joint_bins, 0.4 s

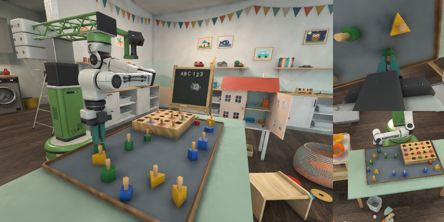R joints -1 76 89 86 -76 -90 -75, 692 -362 798, 0 -1 -100, -17 -99 1, 14. Torso joints 321. Base. Camera 1152 -730 1050, -41 88 -24, 90 43 3

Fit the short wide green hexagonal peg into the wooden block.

128 130 126 130 126 125 127 0 128 128 128 128
